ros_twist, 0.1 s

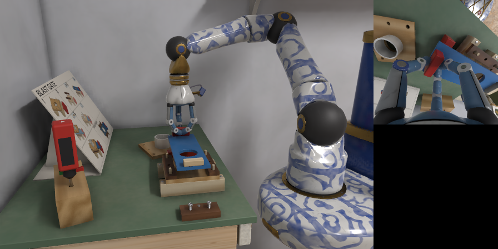R 321 -297 946, 1 5 -100, 25 97 5, 10, tips 0 -20 145, 5 8 141, -5 8 142. Base. Camera 639 492 1248, -37 -87 -31, -92 40 -1

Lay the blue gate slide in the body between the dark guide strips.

twist: {linear: {x: 0.000, y: 0.000, z: 0.000}, angular: {x: 0.00, y: 0.00, z: 0.00}}
gripper: {position: 0.012}
thumb: {thumb_x: 0.000, thumb_y: 0.000, thumb_z: 0.000}
index: {index_x: 0.000, index_y: 0.000, index_z: 0.000}
middle: {middle_x: 0.000, middle_y: 0.000, middle_z: 0.000}
cmd_vel: {linear: {x: 0.000, y: 0.000}, angular: {z: 0.00}}
